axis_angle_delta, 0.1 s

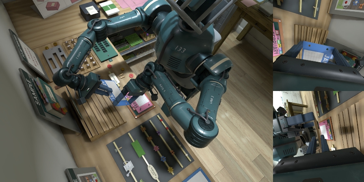R 453 8 232, -69 35 -63, 67 -1 -74, 16. L 414 78 207, 67 -1 -74, 74 -1 67, 100. Base. Camera 609 367 936, -33 -37 -87, -83 55 9

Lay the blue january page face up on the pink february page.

right position: 0.9 -0.5 0.5; rotation: 0.61 -0.72 -0.33 1.5
left position: -0.8 0.0 -0.8; rotation: 0.08 1.00 0.00 0.5; gripper: 9.6
base: 0.0 0.0 0.0
